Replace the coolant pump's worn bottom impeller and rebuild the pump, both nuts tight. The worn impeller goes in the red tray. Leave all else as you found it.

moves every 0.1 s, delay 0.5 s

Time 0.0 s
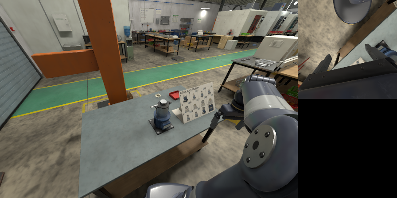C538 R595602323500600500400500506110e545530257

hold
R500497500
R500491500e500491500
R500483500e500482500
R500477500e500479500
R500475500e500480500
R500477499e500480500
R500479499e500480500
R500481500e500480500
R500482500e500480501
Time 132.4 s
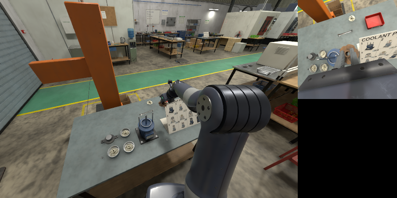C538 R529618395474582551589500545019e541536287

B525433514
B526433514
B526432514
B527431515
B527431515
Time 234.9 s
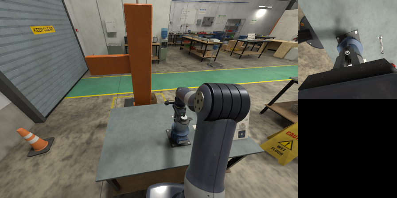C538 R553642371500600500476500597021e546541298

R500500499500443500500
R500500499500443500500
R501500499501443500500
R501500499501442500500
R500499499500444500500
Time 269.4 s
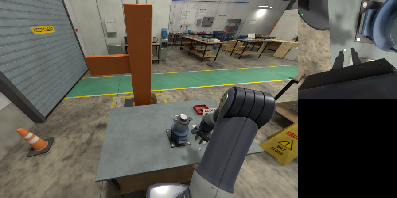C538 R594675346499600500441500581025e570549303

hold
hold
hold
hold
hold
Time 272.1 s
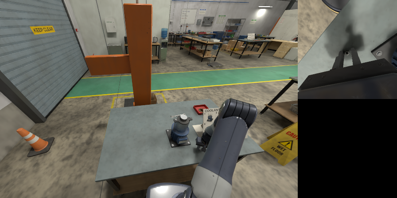C538 R606705346500600500405500530025e586570316

hold
hold
hold
R500486500
R499470501500496500500
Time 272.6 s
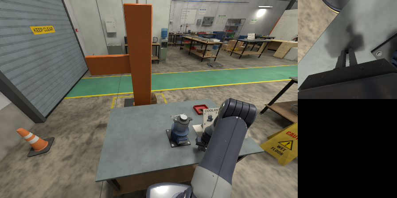C538 R606705346500600500405500530013e585570316

R496459504500483500500
R493453507500470500500
R491455510499460500500
R490456512500453500500
R489458513500450500500
R489459513500451500500
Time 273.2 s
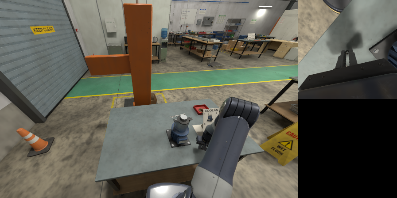C538 R606698346500600500404500528012e583565314

R488459514500450500500
R487460514500450500500
R487461515500450500500
R486462517500450500500
R485464518499450500500
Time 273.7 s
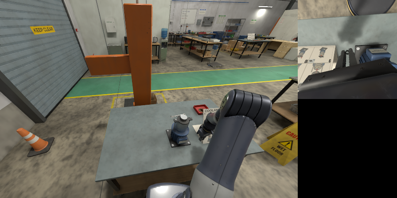C538 R601674352500600500412500453012e573551304

R483464519500450500500
R482466520500451500500
R482469521500452500500
R482476522500455501500
R484484519500462501500
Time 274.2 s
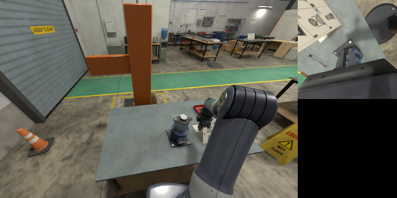C538 R595654359500600500479500402012e564544298

R490500511500476500500
R495511505500489500500
R499510501
hold
R500500499501500500500
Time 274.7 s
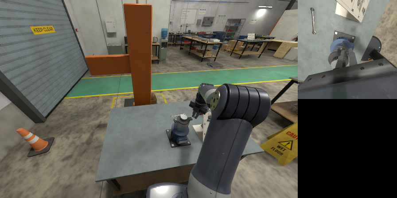C538 R584634372500600500572500431012e558543298

hold
hold
R500504499
R500509498
R500510498
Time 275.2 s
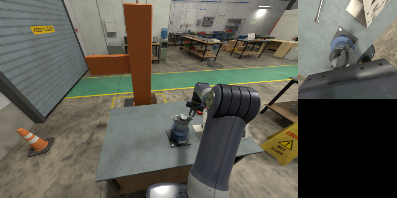C538 R581636375500600499586500449012e558545301

R500509498
R501506499
R501504499
R500503499
R500503499
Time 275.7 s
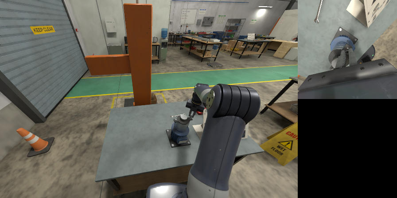C538 R581638375500600500586500449012e558545302

hold
hold
hold
hold
hold
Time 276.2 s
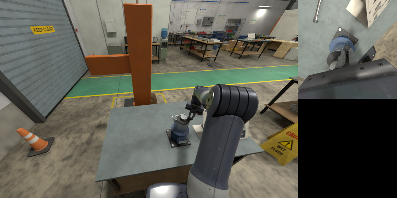C538 R581642375500600500586500449012e558546303

R500502499500524500500
R499502499500548500500
R500502499500557500500
R500502499500557501500
R500502499499558501500
R500502499499559501500
R500502499500558500500
R500502499500558500500
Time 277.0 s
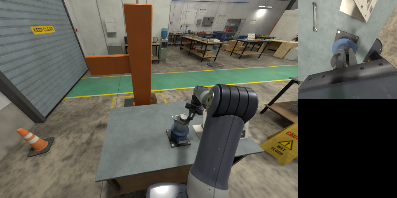C538 R581642375500600501563500422012e558546303

R500502498500557500500
R500502498500557501500
R500502498500557501500
R500502498499558501500
R500501498499559501500
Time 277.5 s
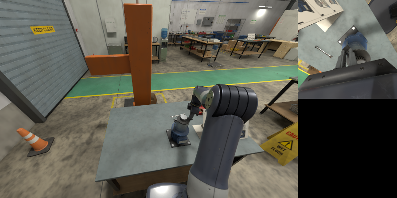C538 R581642375500600501460501409012e558546303

R500501498500558501500
R500501498500557500500
R500501498499558500500
R500501498500558501500
R499501498500558501500
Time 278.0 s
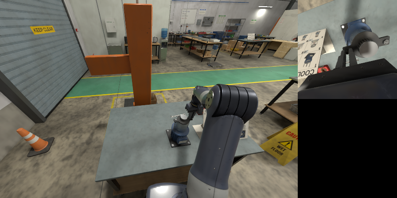C538 R581642375500600501400500493012e558546303

R499501498500557501500
R499501498500557500500
R499501498500557500500
R499501498500557501500
R499499498500558501500
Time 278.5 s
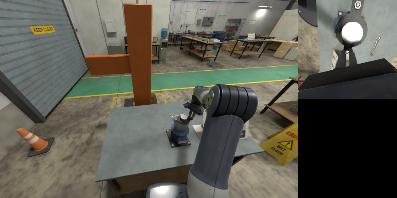C538 R581642375500600500448500586012e558546303

R499497498500553501500
R499497498500533500500
R499497499500512500500
hold
hold
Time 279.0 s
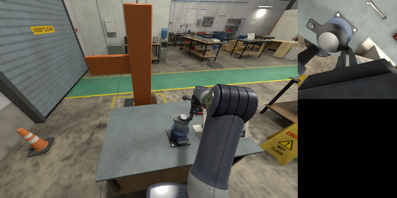C538 R581642375500600500552499585012e558546303

R499497499500500500510
R499497499500500500509
hold
hold
R500499499500496501500
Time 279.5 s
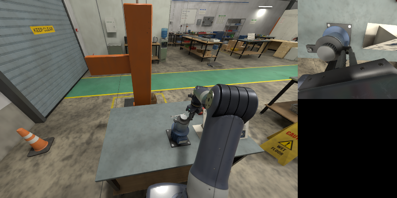C538 R581642375500600500587500549012e558546303

R500499499500476500500
R501500499500454500500
R500500499500444500500
R500500499500443500500
R500500499500443500500
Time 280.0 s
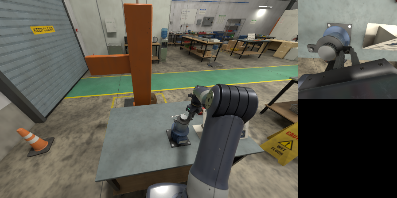C538 R581641375500600500587500549021e558546303

R500500499500443500500
R500499499500443500500
R500499499500442500500
R500500499500442500500
R501500499500444500500
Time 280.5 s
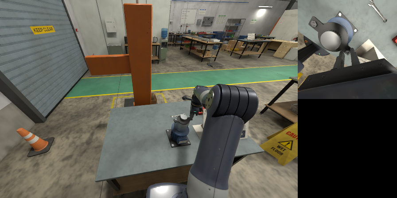C538 R581642375500600500526500597021e558546303

R501500499500444500500
R500499499500443500500
R500499499500443500500
R500500499500442500500
R500500499500443500500
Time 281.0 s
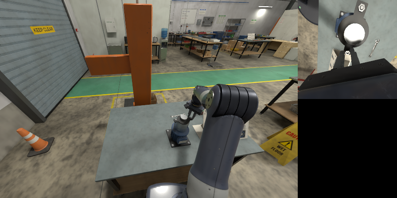C538 R581642375500600500426500567021e558546303

R500500499500442500500
R500499499500443500500
R500499499500444500500
R500500499501444500500
R500500499501443500500
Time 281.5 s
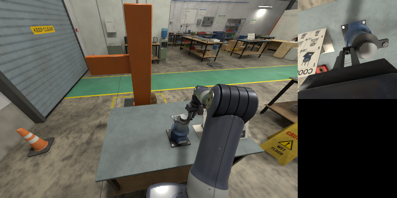C538 R581642375500600500403500477021e558546303

R500499499500442500500
R500499500500443500500
R500500500500443500500
R500500499500446500500
R500500499501467500500
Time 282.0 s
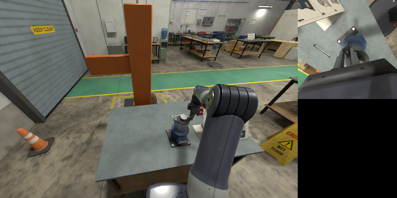C538 R581642375500600500486500401021e558546303

R500499499501489500500
R501499499
hold
hold
hold
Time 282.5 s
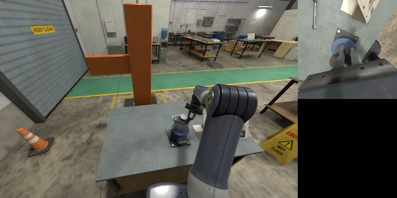C538 R581642375500600499581500441021e558546303

R500499499500500500479
hold
hold
hold
R500500499500513500500
R500500499500536500500
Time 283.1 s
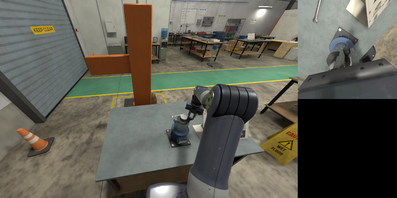C538 R581642375500600500586500449021e558546303

R500500499500552500500
R500500499500556500500
R500500498500557500500
R501500498500558500500
R501500498499557500500
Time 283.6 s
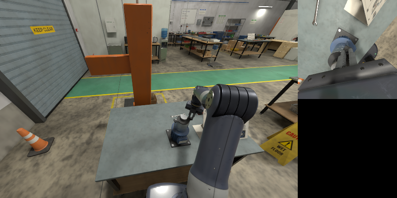C538 R581642375500600500577500436012e558546303

R501500498499557501500
R500500498500557500500
R500500497500557500500
R500500497500557500500
R500500497499558501500
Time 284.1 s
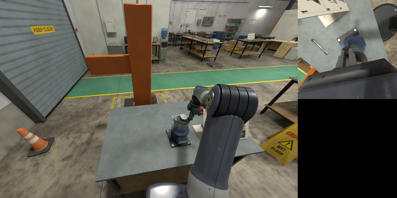C538 R581642375500600500480501402012e558546303

R500500497499557501500
R500500497500558501500
R500500497500557500500
R499500497499558501500
R499500497499557501500
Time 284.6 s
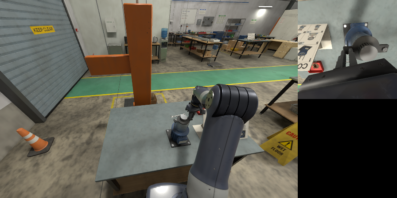C538 R581642375501600501404501472012e558546303

R499500497499557501500
R499500497500557501500
R499500497500557500500
R499500498499557501500
R499500498500556501500
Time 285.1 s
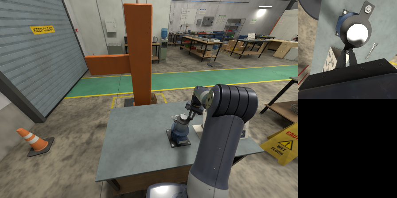C538 R581642375500600501431500573012e558546303

R499500498500557500500
R499500498500557500500
R499500498500545501500
R499500499500522501500
hold
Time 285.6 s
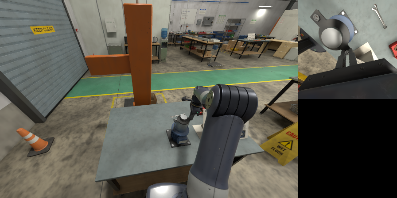C538 R581642375500600500532500595012e558546303

hold
R499500499500500500510
R499500499500500500509
hold
hold
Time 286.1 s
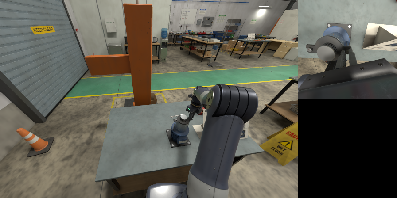C538 R581642375500600500587500549012e558546303

R501499499500496500500
R500499499500476500500
R500499499500454500500
R500499499500444500500
R500499499500443500500
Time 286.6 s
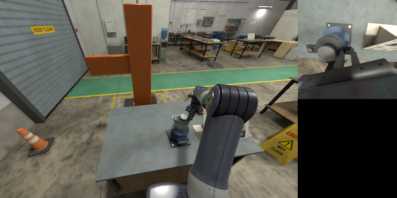C538 R581642375500600500587500549021e558546303

R500500499500443500500
R500500499500442500500
R500500499500443500500
R500499499500443500500
R501499499500442500500
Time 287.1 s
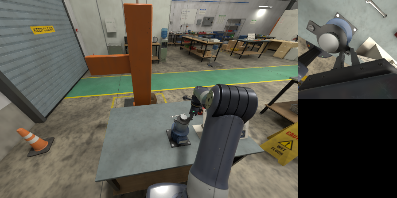C538 R581642375500600500537500593021e558546303

R501499499500443500500
R500500499500444500500
R500500499500443500500
R500499499500442500500
R500499499500442500500
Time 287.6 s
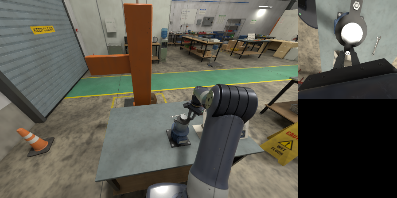C538 R581642375500600500434500575021e558546303

R500499499500444500500
R500499499500443500500
R500500500500443500500
R500500500501443500500
R500499499501443500500
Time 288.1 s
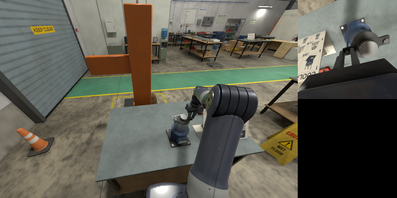C538 R581642375500600500401500487021e558546303

R500499498500444500500
R500500499500443499500
R500500500500442500500
R500499499500442500500
R501499499500447500500
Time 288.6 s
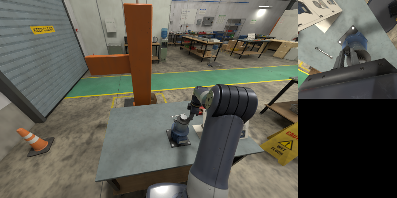C538 R581642375500600500477500403021e558546303

R500499499501468500500
R500499499501489500500
R500499499500498500500
hold
hold
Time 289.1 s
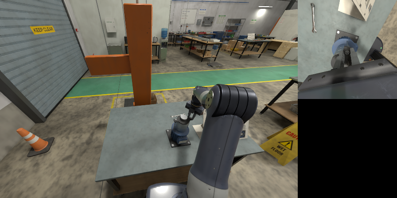C538 R581642375500600500568500426021e558546303

R500500499500500500479
hold
hold
hold
R500499499500504500500
R500499499500525500500
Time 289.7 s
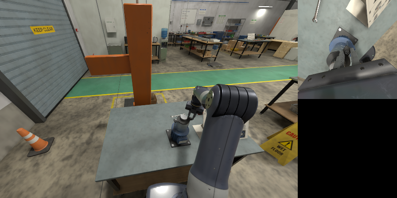C538 R581642375500600500586500449021e558546303

R500499499500546500500
R501499499500554500500
R501499499500557500500
R501499499500557500500
R501499498500558500500
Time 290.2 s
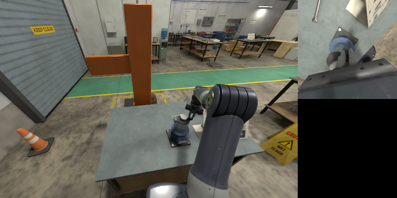C538 R581642375500600500585500447012e558546303

R501499498500557500500
R501499498500557500500
R501499497500556500500
R501499497499557500500
R501499497499557500500
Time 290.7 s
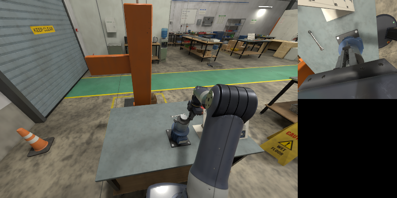C538 R581642375500600500502500400012e558546303

R500499497499558500500
R500499497499557501500
R500499496500556501500
R500499496500558500500
R499499497499557501500
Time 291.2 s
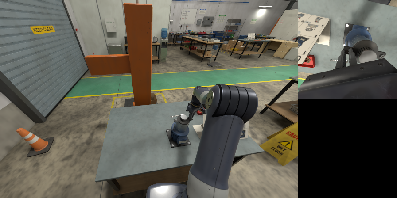C538 R581643375500600501418501442012e558546303

R499499497499557501500
R499499497499557501500
R499499497500556501500
R498499497500557501500
R498499498500557501500
